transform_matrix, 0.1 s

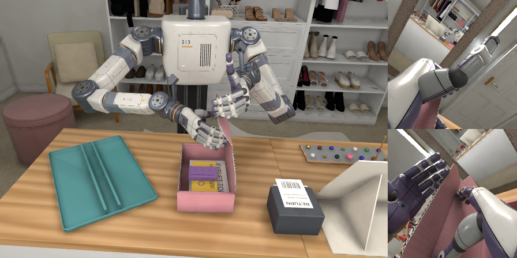R 590 44 218, 8 99 -12, 100 -8 0, 96, tips 15 -22 118, 21 117 118, 5 116 119, -13 115 117, -28 113 96. L 641 0 315, 45 -88 -18, -89 -43 -11, 0, tips 116 -41 50, 21 -54 126, 4 -54 125, -12 -54 122, -25 -59 109. Base. Camera 1300 -114 629, -86 8 -51, 8 100 2
right matrix: 0.008 0.996 0.084 0.590 0.115 -0.084 0.990 0.044 0.993 0.002 -0.115 0.218; gripper: 0.096; thumb: 0.015 -0.022 0.118; index: 0.021 0.117 0.118; middle: 0.005 0.116 0.119; ring: -0.013 0.115 0.117; little: -0.028 0.113 0.096
left matrix: -0.022 -0.895 0.446 0.641 -0.214 -0.431 -0.877 0.000 0.977 -0.115 -0.182 0.315; gripper: 0.000; thumb: 0.116 -0.041 0.050; index: 0.021 -0.054 0.126; middle: 0.004 -0.054 0.125; ring: -0.012 -0.054 0.122; little: -0.025 -0.059 0.109
base: 0.000 0.000 0.000

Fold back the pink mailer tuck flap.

right matrix: 0.009 0.997 0.075 0.590 0.080 -0.076 0.994 0.048 0.997 -0.003 -0.081 0.209; index: 0.021 0.113 0.120; middle: 0.004 0.115 0.120; ring: -0.013 0.116 0.117; little: -0.028 0.113 0.097
left matrix: -0.018 -0.896 0.445 0.641 -0.290 -0.421 -0.860 -0.019 0.957 -0.144 -0.252 0.293; ring: -0.014 -0.052 0.121; little: -0.021 -0.055 0.108
